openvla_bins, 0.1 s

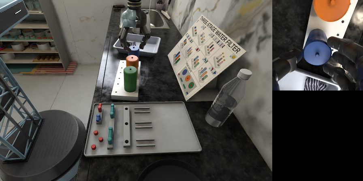R -13 -235 768, -3 73 69, -99 7 -12, 58, tips 0 -42 176, 30 26 178, 0 39 178, -30 23 178. Base. Camera 516, 3 -72 -69

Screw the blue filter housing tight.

128 128 128 129 107 108 111 128 126 128 128 132 128 128 130 128 128 131 128 128 128 128
